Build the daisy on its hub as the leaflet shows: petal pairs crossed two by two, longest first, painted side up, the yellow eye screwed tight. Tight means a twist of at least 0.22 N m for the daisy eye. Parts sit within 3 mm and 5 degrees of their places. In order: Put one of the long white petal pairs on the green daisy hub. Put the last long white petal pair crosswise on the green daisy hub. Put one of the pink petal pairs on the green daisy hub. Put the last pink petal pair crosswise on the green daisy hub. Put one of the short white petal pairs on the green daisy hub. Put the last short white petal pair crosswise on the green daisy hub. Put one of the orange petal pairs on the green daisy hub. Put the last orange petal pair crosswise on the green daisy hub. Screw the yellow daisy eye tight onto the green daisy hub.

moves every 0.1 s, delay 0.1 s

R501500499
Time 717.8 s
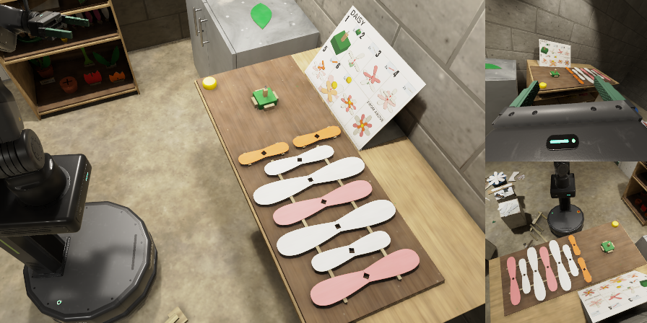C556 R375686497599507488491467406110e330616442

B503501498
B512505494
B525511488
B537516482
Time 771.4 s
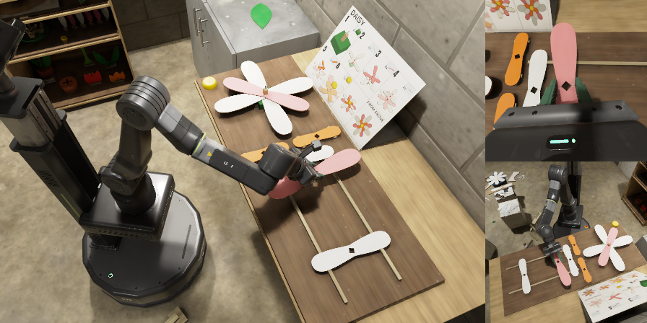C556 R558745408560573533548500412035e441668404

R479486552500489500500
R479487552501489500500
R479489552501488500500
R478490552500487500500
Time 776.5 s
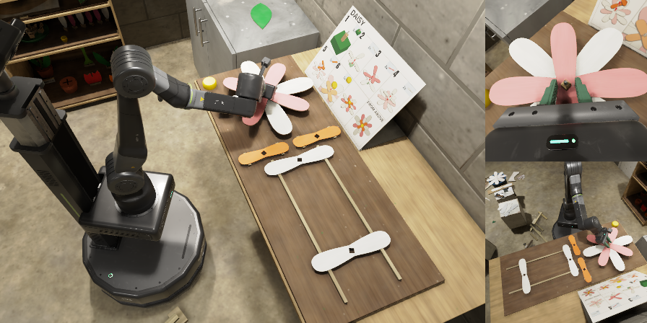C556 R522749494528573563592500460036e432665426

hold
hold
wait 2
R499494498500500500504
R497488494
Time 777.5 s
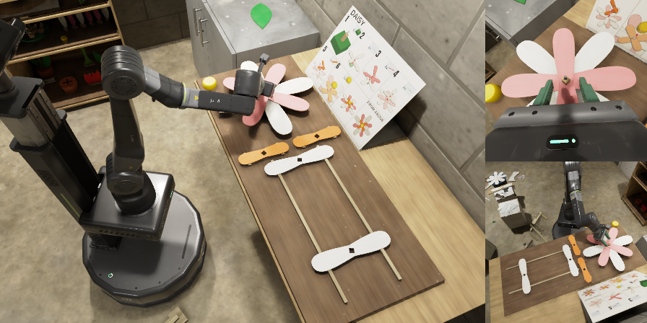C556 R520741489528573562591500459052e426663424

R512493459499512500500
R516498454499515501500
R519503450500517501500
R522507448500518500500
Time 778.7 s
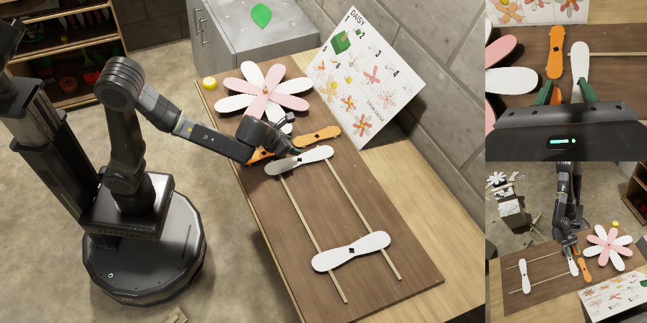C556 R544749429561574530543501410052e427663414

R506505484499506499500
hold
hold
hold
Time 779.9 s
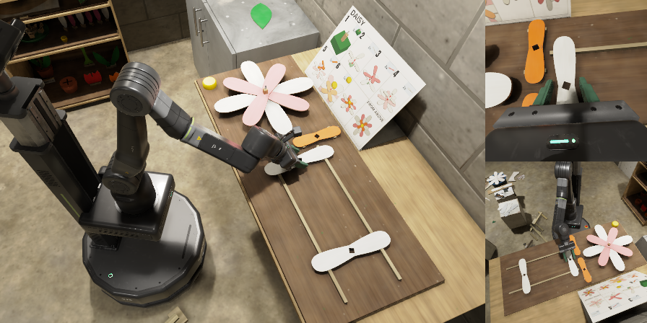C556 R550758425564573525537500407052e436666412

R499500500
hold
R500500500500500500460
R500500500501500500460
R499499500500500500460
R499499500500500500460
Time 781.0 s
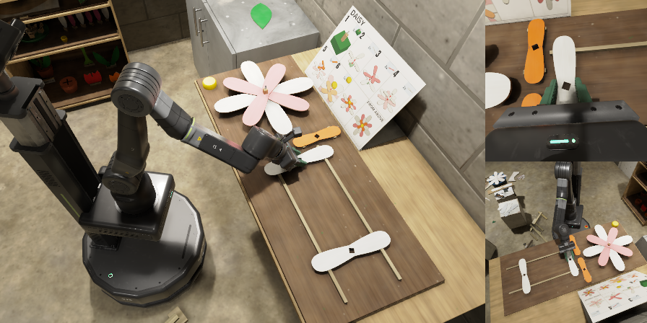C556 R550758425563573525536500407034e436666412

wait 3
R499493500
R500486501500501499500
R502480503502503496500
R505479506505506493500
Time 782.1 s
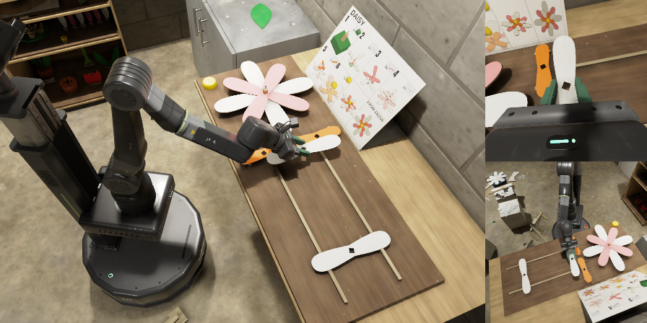C556 R553747429576562520523503403034e431664416

R495485522499516493500
R493487521499515495500
R492488522499515498500
R490488527501517501500
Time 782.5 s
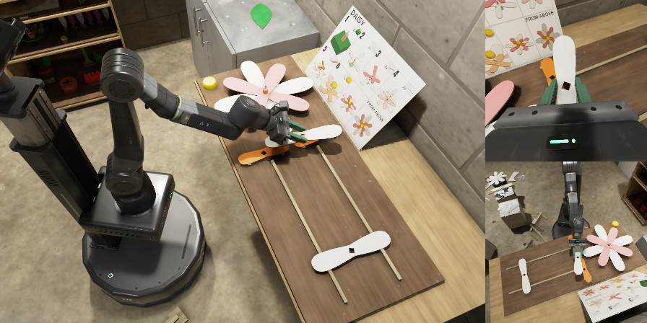C556 R551742438584554502501502400035e426663422

R487488533502518503500
R482491539503517506500
R479493543503517509500
R476494545503517510500
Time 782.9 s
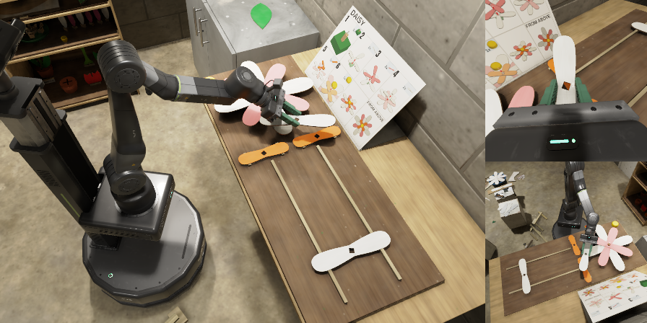C556 R546737452580558483476504403035e425663430

R474494546503517510500
R472494546503517508500
R473497545503517507500
R474502542502518505500
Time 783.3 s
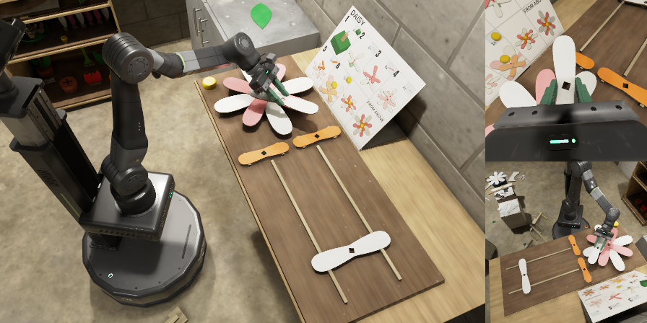C556 R535735472565569467453503412035e427666441

R477506538501518504500
R480508532500516502500
R486508523500512501500
R493504510500507500500
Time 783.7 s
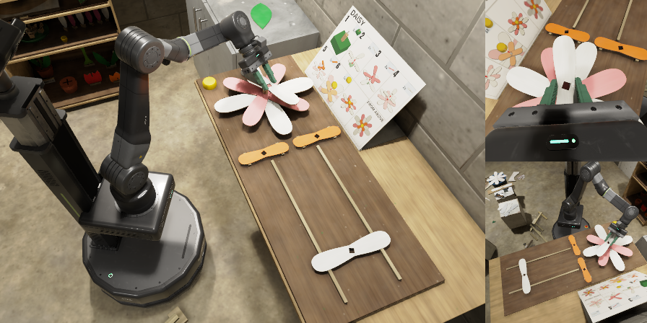C556 R524737489551573454432501426035e431671455

R498501501
hold
hold
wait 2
R501499499
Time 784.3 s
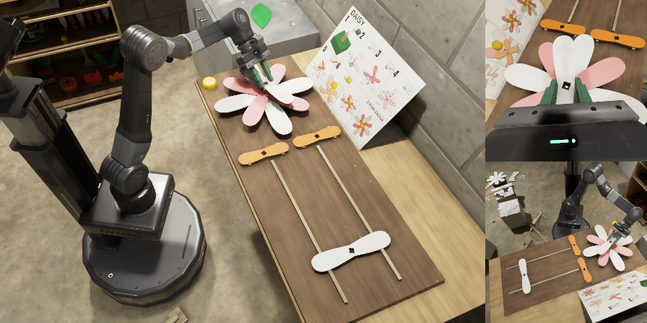C556 R523739492548573451428500431035e432673458

hold
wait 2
R499500499
R499501499501500501500
R499503499
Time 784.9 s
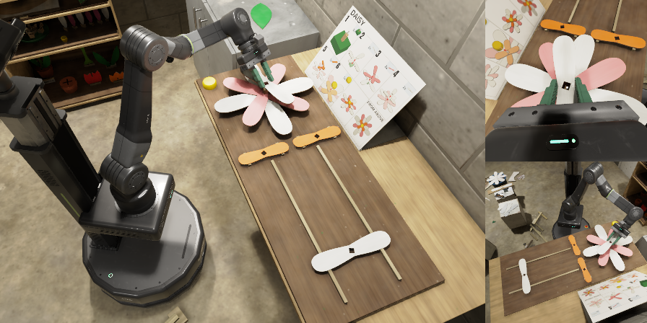C556 R523739492548573451428500431035e433673458

R499504499
R499504499
R499504499
R499505499
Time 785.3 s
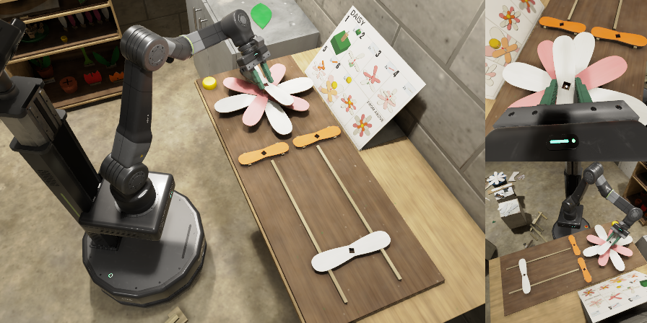C556 R523740492547574452428500431035e433673458

R500505499
R500504499
R499504499
R499505499
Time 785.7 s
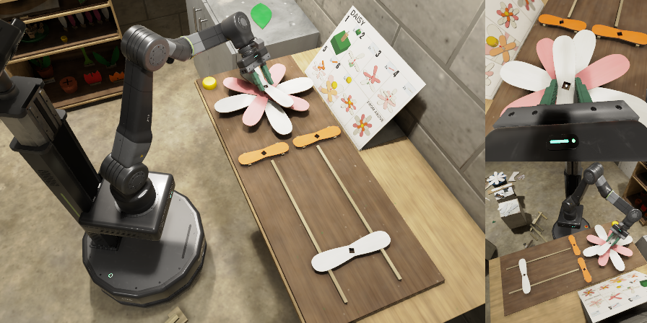C556 R523743492547574452428500431035e433673459

R499505500
R500504500
R500504499
R499504499
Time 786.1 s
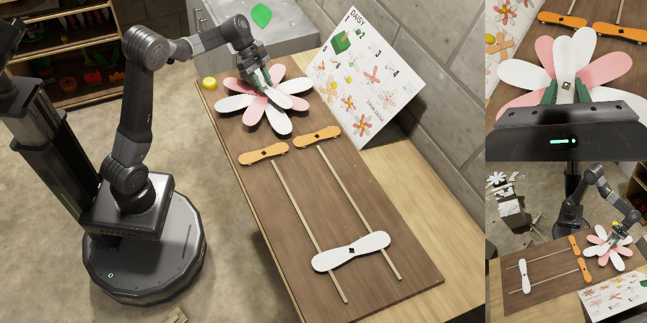C556 R523745492547574451428500431035e433673459

R499505499
R499505499
R500504499
R500503499500500500514
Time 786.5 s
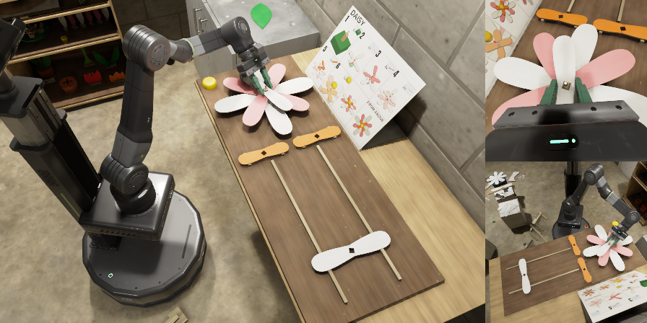C556 R523747492547574451428500431035e434674460

R500502499
hold
hold
hold
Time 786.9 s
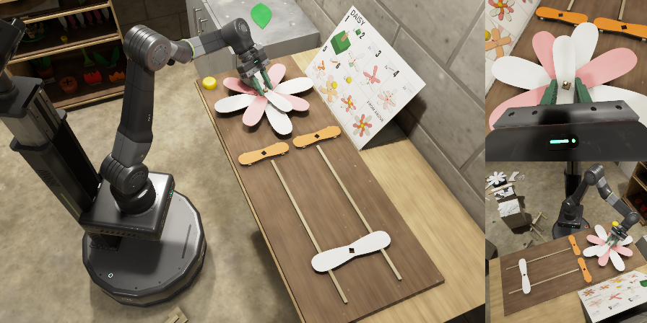C556 R523748492547574451428500431035e434674460

hold
hold
hold
hold
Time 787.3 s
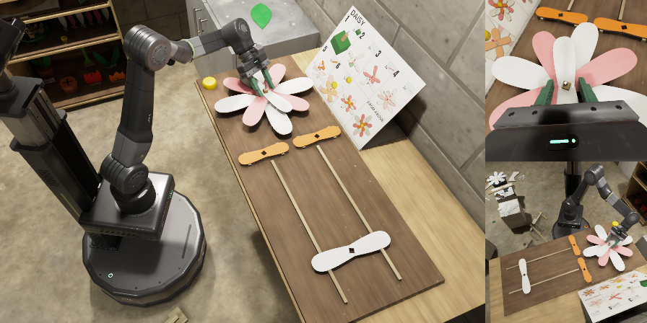C556 R523748492547574451428500431049e434674460

hold
R499500499
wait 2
R497495501500500500503
R495488504
R491479508
R489475509
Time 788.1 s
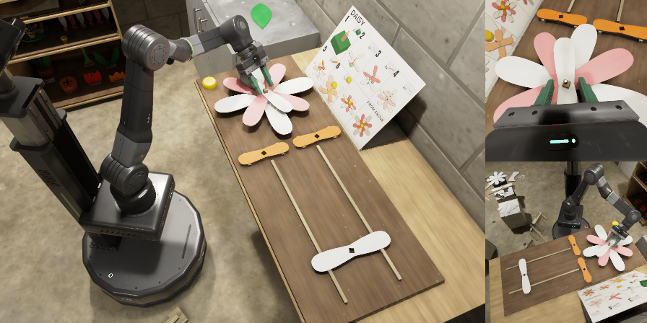C556 R522745493547574451428500431049e433674460

R495477501500498499500
R504482489501495498500
R512488476501493498500
R517494468500492498500
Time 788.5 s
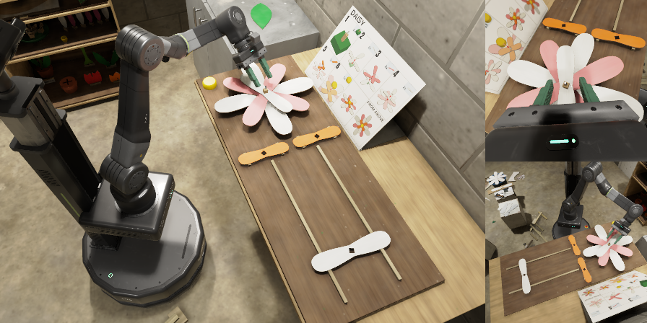C556 R521736492551573454431502427051e430671457

R520501462499491497500
R521505457499491496500
R522509454499490496500
R523511453498490496500
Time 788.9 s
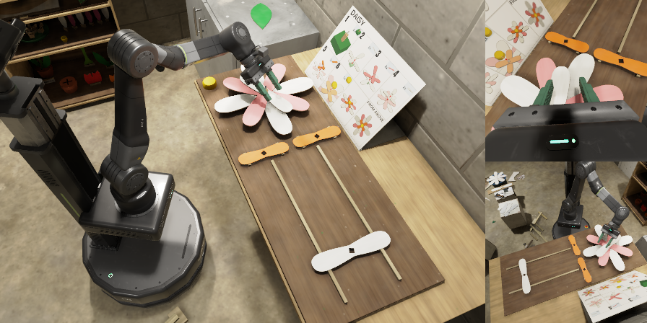C556 R530737475559570461441504419051e428667446

R522513452497490495500
R521514452497489495500
R521514452497489495500
R522513452497489496500
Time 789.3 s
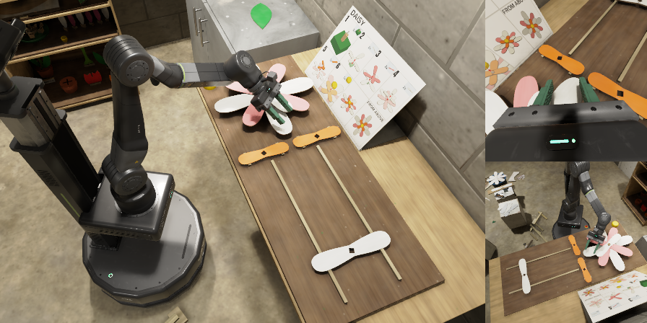C556 R539743455569565468455503411051e427665436

R522513452496489497500
R521512452496490497500
R520512452497490498500
R521510452498489499500
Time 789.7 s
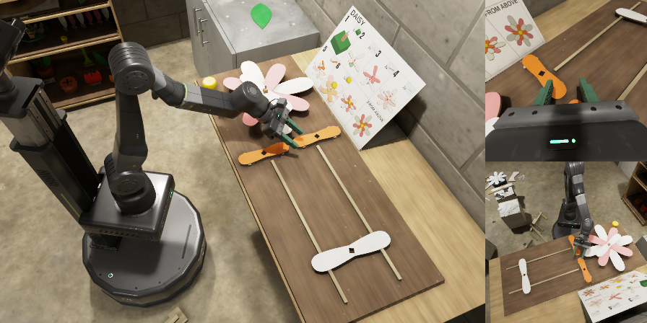C556 R549749435576560476469500405051e431665429

R521509451499489499500
R520508451500489500500
R519506451501489500500
R519503452502489500500
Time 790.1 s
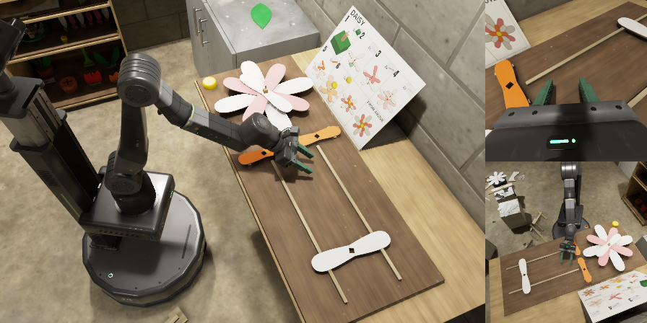C556 R558753414579560488486499401051e437666420

R518502451502489500500
R519499452502488499500
R518497451501488499500
R516496451500488500500
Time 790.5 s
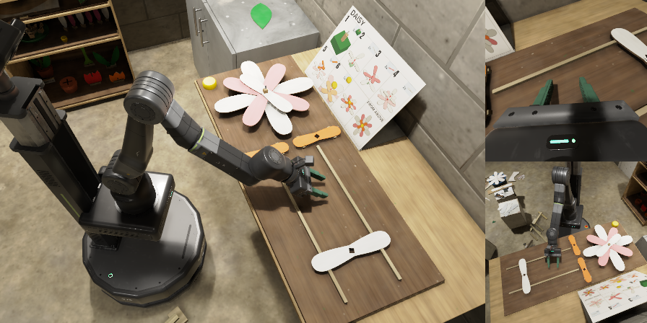C556 R566754393580560503503502400051e444669408

R514495450499487502500
R513494450499487503500
R511493450499489503500
R510493450498490504500
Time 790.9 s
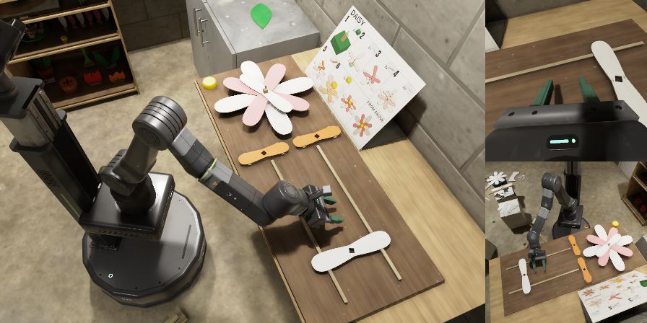C556 R572753371576563517521501402051e451675394

R509495451498491505500
R508497454498492505500
R506498462498493504500
R504498470498495504500
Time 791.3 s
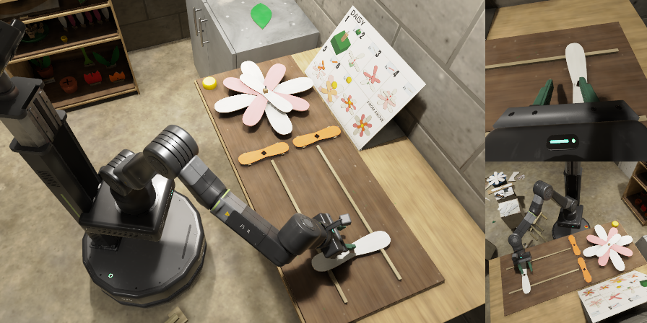C556 R576751351569569524533500406051e458684379

R502499484
R500499495
hold
hold
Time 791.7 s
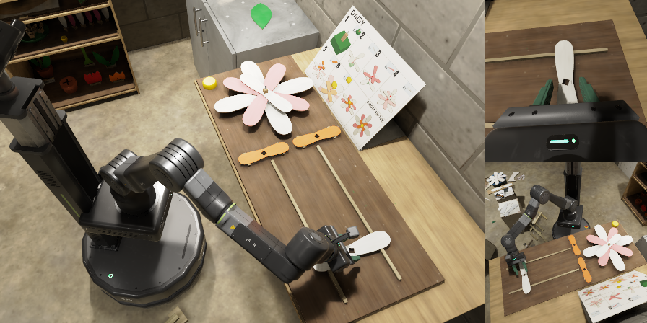C556 R577751344566571526536500407051e461689373

hold
hold
R500499503
R500498504
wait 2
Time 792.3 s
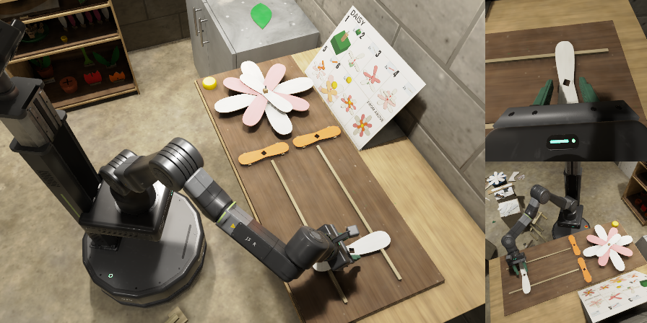C556 R577751345566571526536500407051e461689374

hold
R502505502
R504511503
R506514504
R506512504
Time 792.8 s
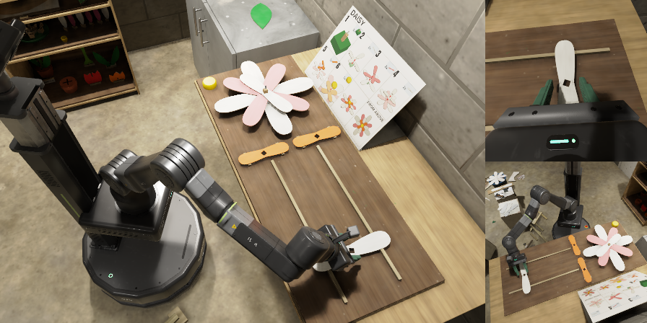C556 R578753346566571526536500407051e462690373

R505509503
R503505502
hold
hold
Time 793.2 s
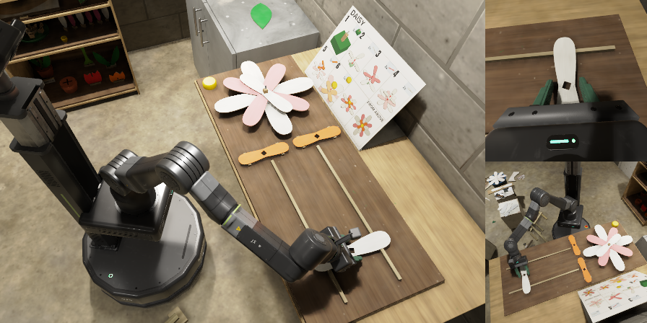C556 R580758347566571526536500407051e464692373

R499499500500500500460
R499499500500500500460
R499499501500500500460
hold
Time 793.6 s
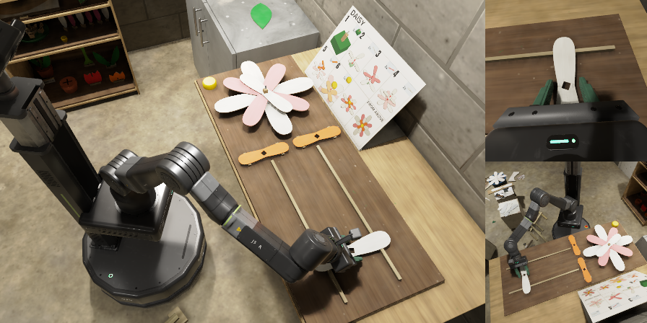C556 R580758346566571526536500407051e464692373

hold
R499499501500500500465
hold
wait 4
R499492501
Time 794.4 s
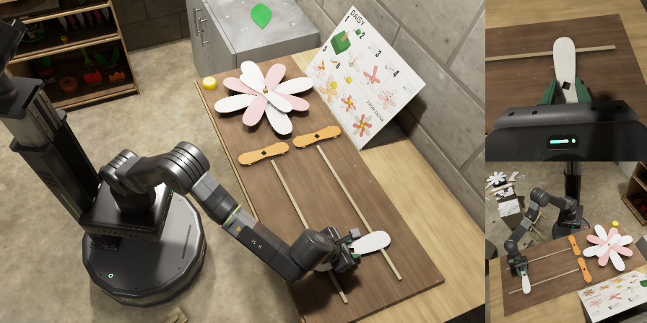C556 R580758346566571526536500407034e464692373

R499486502
R497482511500499500500
R495482522
R492481533500498500500
